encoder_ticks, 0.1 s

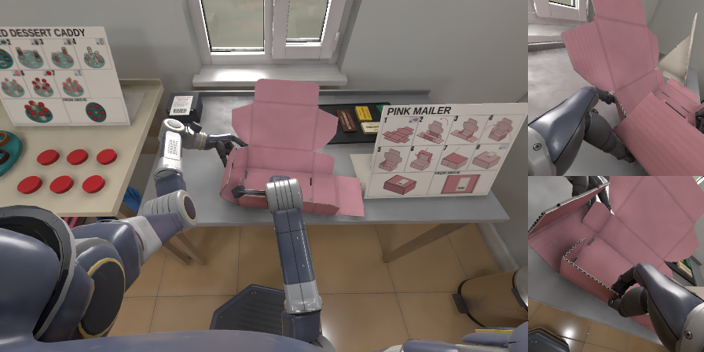R joints 84 -29 -108 97 -36 -73 14, 414 37 812, -8 -1 -100, 99 9 -8, 0, tips 14 38 125, 22 49 123, 6 49 123, -10 43 56, -22 42 51. L joints 15 42 16 38 47 -89 -37, 559 185 803, -34 -69 -63, -91 41 4, 96, tips 15 12 123, 23 -98 127, 6 -106 126, -10 -41 66, -21 -39 59. Torso joints 580. Base. Head 10 57. Camera 99 14 1429, 54 10 -83, 18 -98 0
3000,1717,818,3146,1635,1219,2213,0,14,38,125,22,49,123,6,49,123,-10,43,56,-22,42,51,2221,2528,2229,2476,2580,1031,1626,96,15,12,123,23,-98,127,6,-106,126,-10,-41,66,-21,-39,59,580,0,0,2048,2167,2691

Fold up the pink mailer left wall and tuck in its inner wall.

3000,1726,824,3128,1639,1232,2220,0,20,77,104,20,36,117,4,34,115,-10,43,56,-21,41,52,2221,2531,2229,2472,2580,1031,1625,96,15,12,123,24,-97,127,6,-106,126,-10,-41,65,-21,-39,59,579,0,0,2048,2167,2691
